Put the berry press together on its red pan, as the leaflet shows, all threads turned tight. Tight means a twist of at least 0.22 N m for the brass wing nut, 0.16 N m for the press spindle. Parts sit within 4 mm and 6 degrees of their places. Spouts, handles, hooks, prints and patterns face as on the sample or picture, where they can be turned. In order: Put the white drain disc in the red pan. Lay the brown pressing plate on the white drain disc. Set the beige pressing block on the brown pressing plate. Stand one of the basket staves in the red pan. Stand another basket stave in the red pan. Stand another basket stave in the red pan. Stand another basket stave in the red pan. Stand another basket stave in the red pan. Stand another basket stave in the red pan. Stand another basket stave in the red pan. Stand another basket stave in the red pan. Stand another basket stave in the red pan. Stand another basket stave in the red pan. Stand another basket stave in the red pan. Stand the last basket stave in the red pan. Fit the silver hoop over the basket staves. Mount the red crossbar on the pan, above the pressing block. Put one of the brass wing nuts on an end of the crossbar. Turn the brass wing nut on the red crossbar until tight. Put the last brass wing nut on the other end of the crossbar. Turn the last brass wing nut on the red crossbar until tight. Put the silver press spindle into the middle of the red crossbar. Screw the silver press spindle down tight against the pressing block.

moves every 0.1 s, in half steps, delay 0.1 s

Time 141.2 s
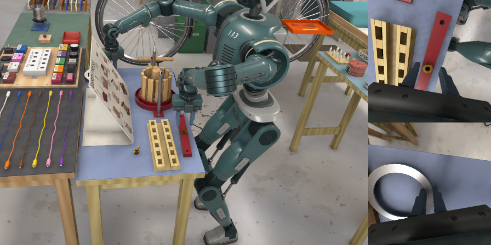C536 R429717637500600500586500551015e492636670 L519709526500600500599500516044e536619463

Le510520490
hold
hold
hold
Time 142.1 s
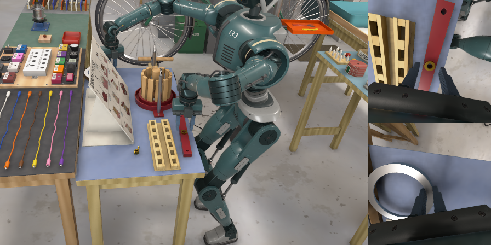C536 R429713637500600500586500551016e492633671 L519711524499600500599501513044e539624459

R511392499
R521390499
R537394499500498500500e527452530
R554400501500496500500e535452536
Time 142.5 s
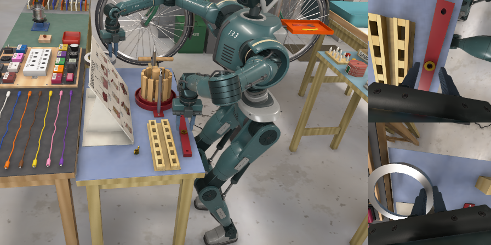C536 R432691637499600500586501551016e496624676 L519711524499600500599501513044e539624459

R572412500501496498500
R587426499501496498500
R596440497500494497500
R602450496498494499500
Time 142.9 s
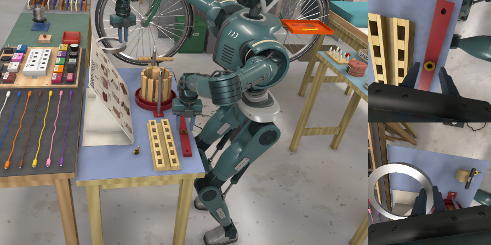C536 R445672637499600501585500553016e504616685 L519711524499600500599501513044e540624459

R602454486498494499500
R601454475501494498500e535486527
R596454460501494498500e521478509
R590452447500494497500e508474496
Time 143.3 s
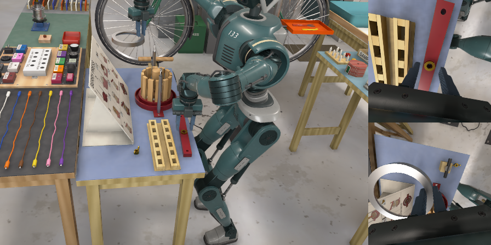C536 R466662634499600501582500557015e513614693 L519711524499600500599501513044e540624459

R583452434500494497500e494468482
R574456423500494497500e481458466
R565462411500494497500e473452451
R559470406498494499500e469452440
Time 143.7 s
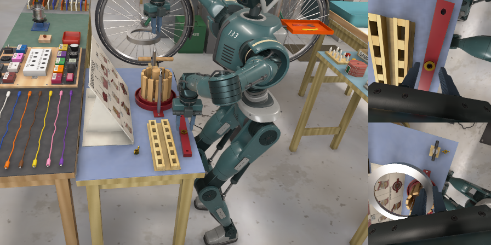C536 R484652622500600502580499561015e513608690 L519711524499600500599501513044e539624459

R555498408500494500500e465460435
R550530414500494500500e463474438
R537568437498496499500e463498451
R522592458e466518466
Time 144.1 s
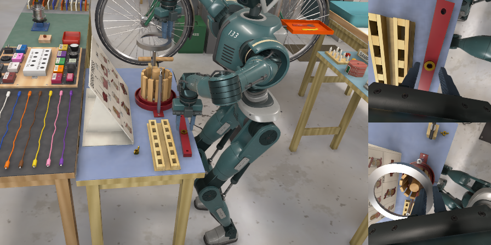C536 R496652603501600503577498564015e506599677 L519711524499600500599501513044e539624460

R511602480e471530481
R504596493e475536490
R501576498e482530493
R501550498
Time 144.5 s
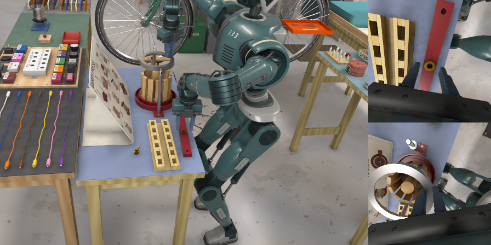C536 R499671598502600502576498564015e499604671 L519711524499600500599501513044e539624460

R500528500
R500512500
R500504500
hold
